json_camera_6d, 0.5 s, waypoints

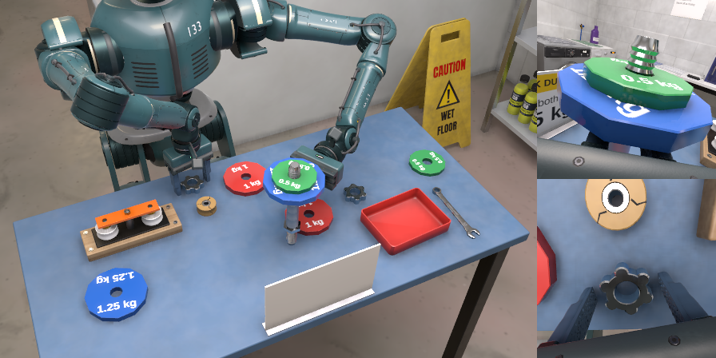R -192 10 1498, 1 73 69, -81 41 -42, 74. L 50 30 1255, -58 57 -58, -82 -41 41, 27. Base. Camera 1056, 0 -72 -69
{"right": {"position": [-0.192, 0.010, 1.498], "rotation": [0.585, 0.552, -0.594, -0.811, 0.408, -0.420], "gripper": 0.074}, "left": {"position": [0.050, 0.030, 1.255], "rotation": [-0.001, -0.710, -0.704, -0.816, -0.406, 0.411], "gripper": 0.027}, "base": [0.000, 0.000, 0.000]}

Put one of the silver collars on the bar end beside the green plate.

{"right": {"position": [-0.191, 0.011, 1.499], "rotation": [0.585, 0.554, -0.593, -0.811, 0.410, -0.418], "gripper": 0.032}, "left": {"position": [0.050, 0.030, 1.255], "rotation": [0.001, -0.709, -0.705, -0.816, -0.408, 0.409], "gripper": 0.008}, "base": [0.000, 0.000, 0.000]}
